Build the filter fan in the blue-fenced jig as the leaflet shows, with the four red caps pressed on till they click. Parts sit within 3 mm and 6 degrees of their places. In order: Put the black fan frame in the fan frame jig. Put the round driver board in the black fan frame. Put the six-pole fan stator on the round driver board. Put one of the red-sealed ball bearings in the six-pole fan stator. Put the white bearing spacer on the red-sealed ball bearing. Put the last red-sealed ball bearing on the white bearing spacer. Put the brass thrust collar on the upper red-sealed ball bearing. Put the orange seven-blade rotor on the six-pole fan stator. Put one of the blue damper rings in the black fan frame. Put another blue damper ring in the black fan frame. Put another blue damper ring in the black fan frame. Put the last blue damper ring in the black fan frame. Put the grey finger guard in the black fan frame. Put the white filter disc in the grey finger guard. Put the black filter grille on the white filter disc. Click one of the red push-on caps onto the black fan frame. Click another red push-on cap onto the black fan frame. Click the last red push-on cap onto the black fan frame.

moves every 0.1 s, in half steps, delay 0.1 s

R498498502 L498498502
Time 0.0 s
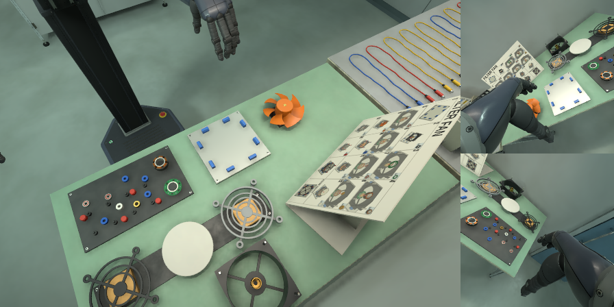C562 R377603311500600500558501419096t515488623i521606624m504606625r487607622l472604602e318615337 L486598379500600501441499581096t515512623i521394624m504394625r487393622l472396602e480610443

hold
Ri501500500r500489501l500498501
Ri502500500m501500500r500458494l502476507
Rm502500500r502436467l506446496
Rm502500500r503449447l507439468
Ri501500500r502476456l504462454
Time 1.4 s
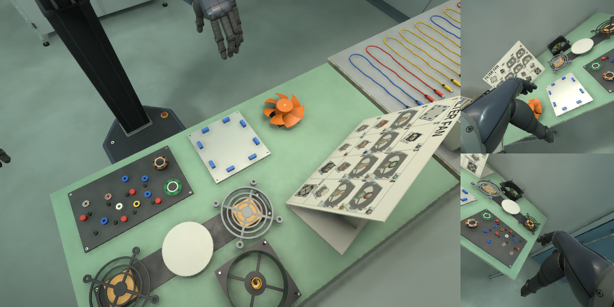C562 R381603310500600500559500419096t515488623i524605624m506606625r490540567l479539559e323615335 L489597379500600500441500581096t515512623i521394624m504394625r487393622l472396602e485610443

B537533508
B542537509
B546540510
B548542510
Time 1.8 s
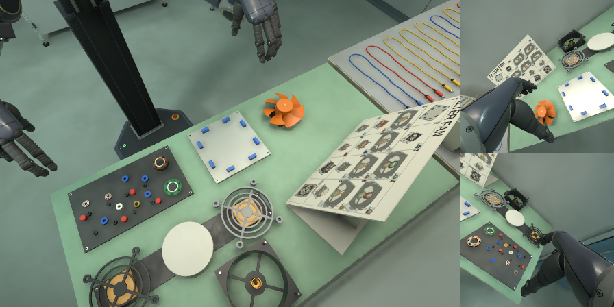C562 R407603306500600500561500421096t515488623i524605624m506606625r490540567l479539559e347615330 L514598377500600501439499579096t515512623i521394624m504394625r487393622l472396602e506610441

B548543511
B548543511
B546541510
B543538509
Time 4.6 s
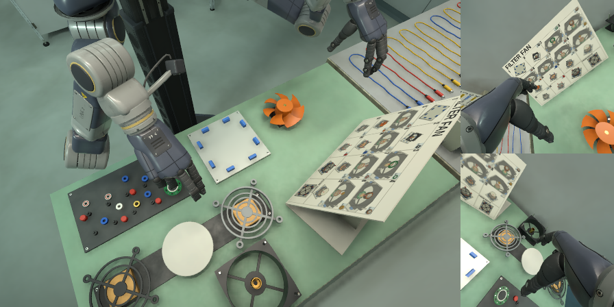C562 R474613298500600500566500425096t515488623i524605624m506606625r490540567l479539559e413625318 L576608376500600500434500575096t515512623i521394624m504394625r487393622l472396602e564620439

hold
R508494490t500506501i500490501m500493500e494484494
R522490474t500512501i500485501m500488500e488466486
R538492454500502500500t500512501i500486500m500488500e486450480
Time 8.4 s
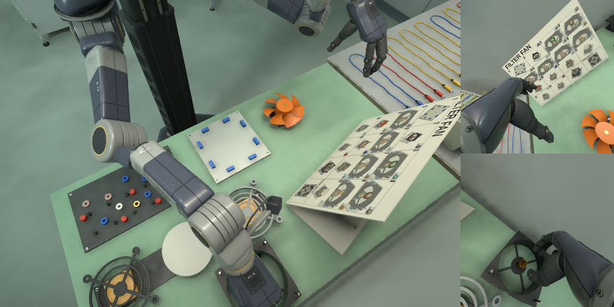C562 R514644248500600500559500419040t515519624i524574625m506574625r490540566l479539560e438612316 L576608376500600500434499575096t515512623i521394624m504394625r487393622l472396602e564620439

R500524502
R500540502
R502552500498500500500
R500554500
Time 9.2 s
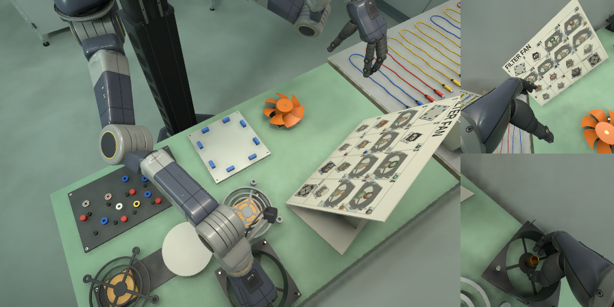C562 R515661247500600500559500419040t515519624i524574625m506574625r490540566l479539560e439619318 L576608376500600500434499575096t515512623i521394624m504394625r487393622l472396602e564620439

R498506504t500504500i500496500m500496500
R498502502t500505500i500495500m500495500
Rm500495500
R498500502t500504500i500495500m500495500
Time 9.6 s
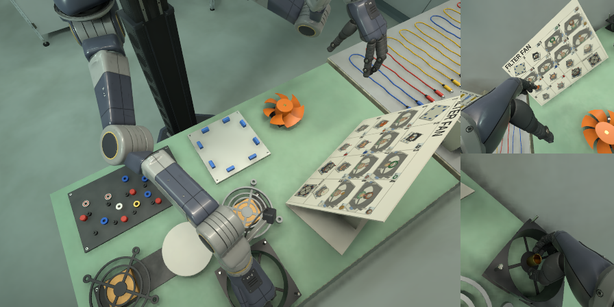C562 R515663248500600500559500419032t515523624i524570625m506570625r490540566l479539560e439620319 L576608376500600500434500575096t515512623i521394624m504394625r487393622l472396602e564620439

Rt500503500i500495500m500495500
Rt500503500m500495500
Rt500504500i500495500m500495500
Rt500504500i500495500m500499500
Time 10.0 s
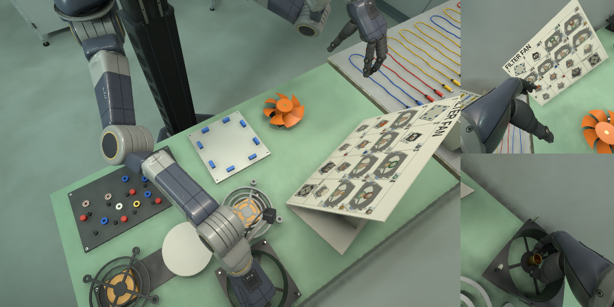C562 R515663248500600500559500419024t515526624i524565625m506565626r490540566l479539560e439620319 L576608376500600500434499575096t515512623i521394624m504394625r487393622l472396602e564620439

Rt500504500i500495500
Rt500502499i500499499m500497499
R498498502t501509497i499496498m500494498r500501498l500500498
Rt501513496i499494497m500492497r500500497l501500497
Rm500494498
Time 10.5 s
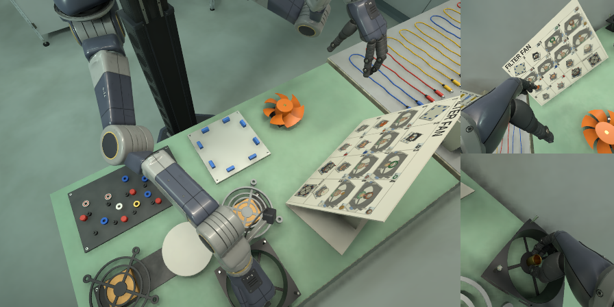C562 R515663248500600500559500419019t515529624i524563625m506562625r490540565l479539559e439620319 L576608376500600500434499575096t515512623i521394624m504394625r487393622l472396602e564620439

Ri499494499r500500497l501501497
Rr500500497
Rl500500498
Rr500500497l500500498
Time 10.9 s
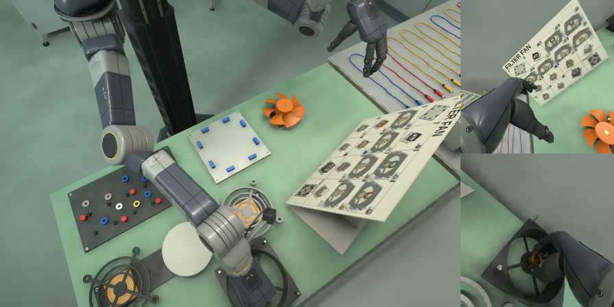C562 R515663248500600500559500419018t515529624i524563625m506562625r490540561l479540555e439620319 L576608376500600500434499575096t515512623i521394624m504394625r487393622l472396602e564620439

hold
Ri499494498r500501497l500501498
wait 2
R498490502r500501499l500501498
R498480502
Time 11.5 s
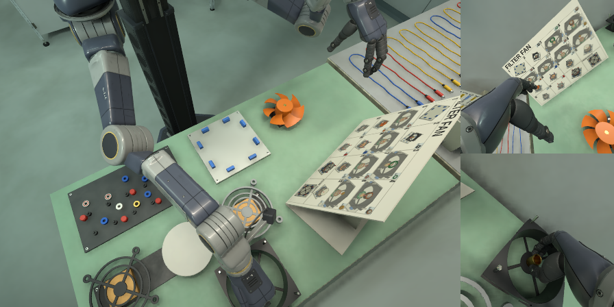C562 R515663248500600500559500419018t515529624i524562625m506562625r490541558l478541553e439620319 L576608376500600500434499575096t515512623i521394624m504394625r487393622l472396602e564620439

R498458502
R498442504r500501499
R498440510t501513496i499493498m500494497
R494450520t502515496m500493497r499501499
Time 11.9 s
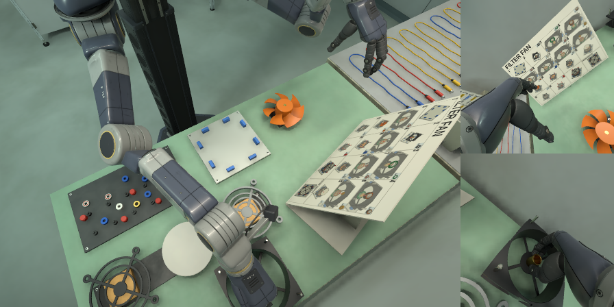C562 R515655248500600500559500419018t515529624i524562625m506562625r490542557l478541551e438617318 L576608376500600501434499575096t515512623i521394624m504394625r487393622l472396602e564620439

R490462546t502517495i498492497m500492497r499501499e474504494
R486474572
R482484592i498491497
R480490604
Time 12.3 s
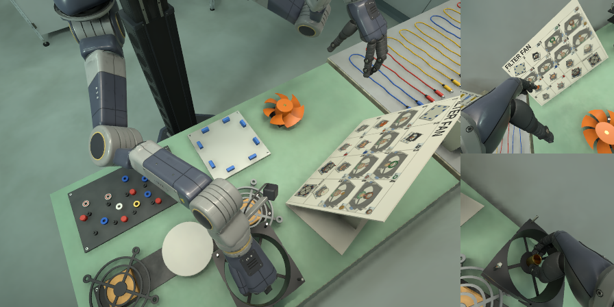C562 R513647257500600499559499419017t516530624i524563625m506562625r490543556l478541551e432619317 L576608376500600501434499575096t515512623i521394624m504394625r487393622l472396602e564620439

R480494608
R480498608502502502500e474534514
R480500608e480530514
R480500610e486530516
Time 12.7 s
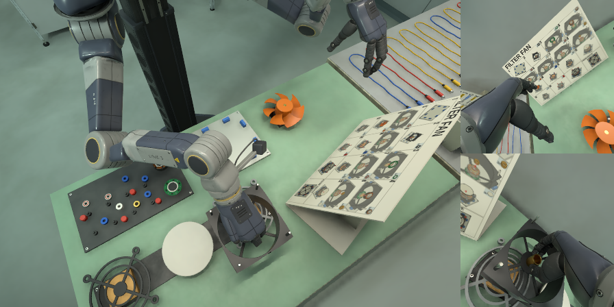C562 R509646280500600499558499419017t516530624i524563625m506561625r490543556l478541551e424629320 L576608376500600501434499575096t515512623i521394624m504394625r487393622l472396602e564620439

R480500608e492526516
R480500608e498524516
R480500608e504522516
R482500608e510520514
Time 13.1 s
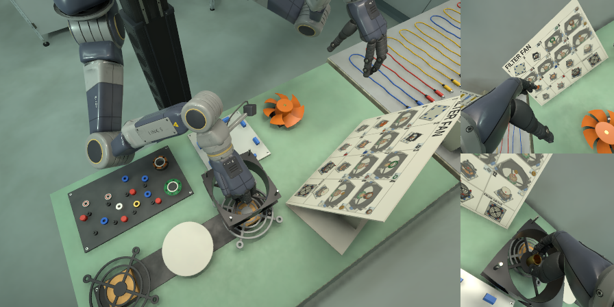C562 R505646304500600499558499419017t516530624i524563625m506561625r490543556l478541551e421635324 L576608376500600500434499575096t515512623i521394624m504394625r487393622l472396602e564620439

R482500608e518518514
R480502608e524516514
R480506606e526516516
R482512600e528518520
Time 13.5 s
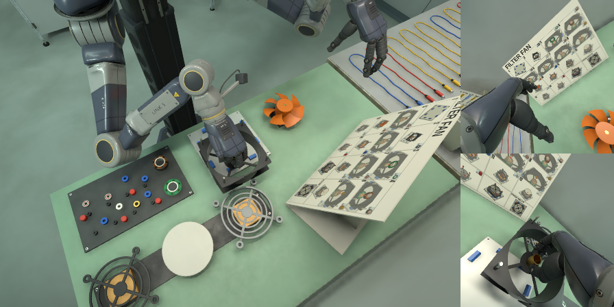C562 R500646327500600499558499419017t516530624i524563625m506561625r490543556l478541551e424639327 L576608376500600501434499575096t515512623i521394624m504394625r487393622l472396602e564620439

R486524584e522520522
R490532562e508522520
R494532536e496522518
R496530514e486516514
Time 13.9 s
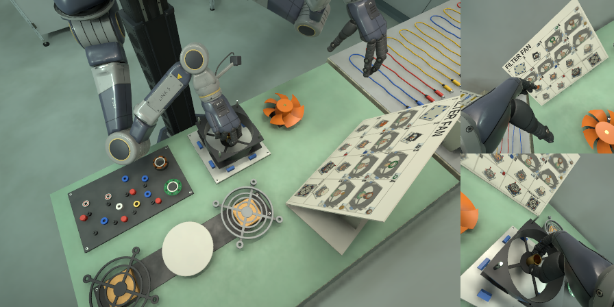C562 R498650344500600499558499419017t516530624i524563625m506561625r490543556l478541551e428644332 L576608376500600500434499575096t515512623i521394624m504394625r487393622l472396602e564620439

R496518504e488508506
R498504502
hold
hold
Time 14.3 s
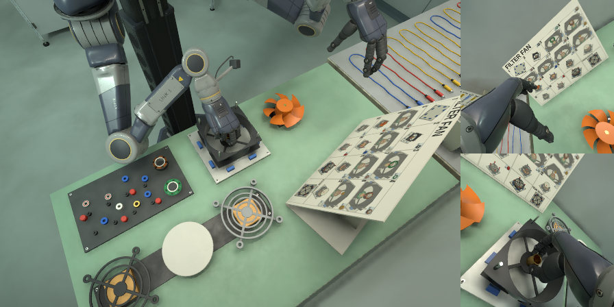C562 R497655347499600500558500419017t516530624i524563625m506561625r490543556l478541551e426646334 L576608376500600500434499575096t515512623i521394624m504394625r487393622l472396602e564620439

hold
hold
R498498500
hold
R498498500
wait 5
R496502498498498498500
R494506498496496498500
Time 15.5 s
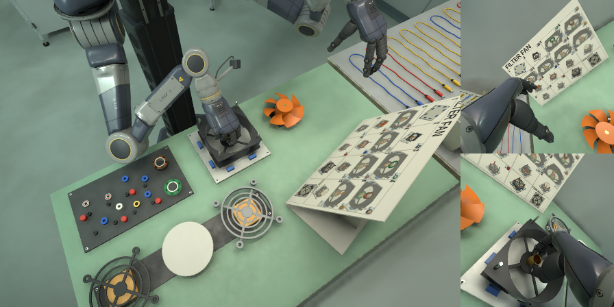C562 R497655347500600499559500419017t516530624i524563625m506561625r490543556l478541551e426646334 L576608376500600500434499575096t515512623i521394624m504394625r487393622l472396602e564620439

R496510500498496498500
R498514500
R498518500t500516495m499492496
R498520502t500512496i499494498m500494497
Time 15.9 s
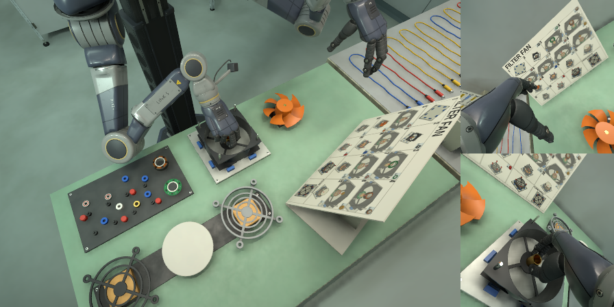C562 R497658346501600498560498420017t516530624i524563625m506561625r490543556l478541551e423648335 L576608376500600500434499575096t515512623i521394624m504394625r487393622l472396602e564620439

R498512502t500504499i500498499m500498499
R498502500t500499500i500501500m501501500
Rt500498500i500502500m500502500
Rt500497500i500503500m500503500
Rt500496500i500504500m500504500
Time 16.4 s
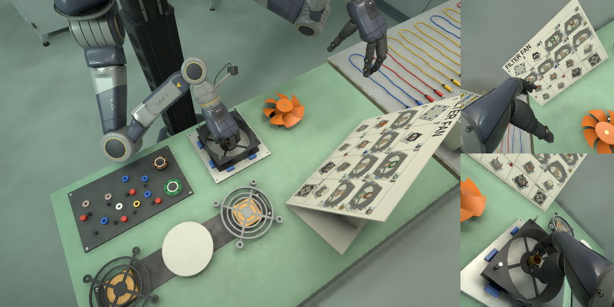C562 R497661346501600498560498420020t515528624i524564625m506563625r490543556l478541551e421649336 L576608376500600500434500575096t515512623i521394624m504394625r487393622l472396602e564620439

Rt500492500i500508500m500510500r500499504l500499504
Rt500494500r500499503l500499503
Rr500498507l501498506
Rr500499504l501500503
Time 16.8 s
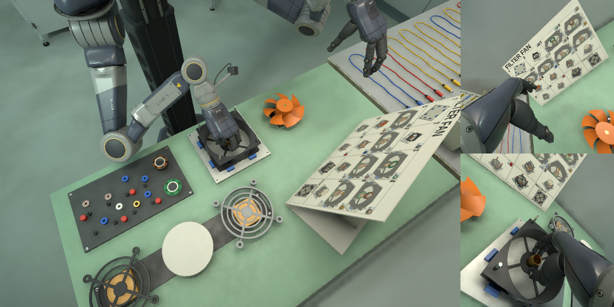C562 R497661346501600498560498420033t515522624i524570625m506570625r490542558l478541553e421649336 L576608376500600500434499575096t515512623i521394624m504394625r487393622l472396602e564620439

Rl500500503
Rr500500502l500500502
hold
Rr500500502
Rr500500502l501500501
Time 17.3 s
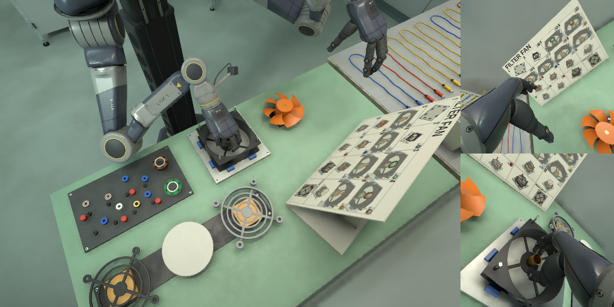C562 R497661346501600498560498420038t515520624i524573625m506574625r490541564l478540558e421649336 L576608376500600500434499575096t515512623i521394624m504394625r487393622l472396602e564620439

hold
R498488502l501500501
R498472502
R498452500
R498438500e540460466
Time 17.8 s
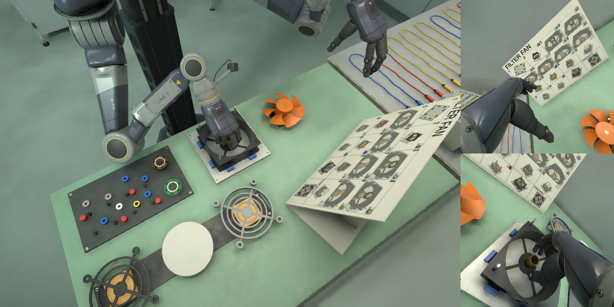C562 R497657346501600498560498420038t515520624i524573625m506574625r490541566l479539559e423648335 L576608376500600500434500575096t515512623i521394624m504394625r487393622l472396602e564620439

R500434502e538418432
R498438502e526388420
R496452500e514404442
R498466500e508438468
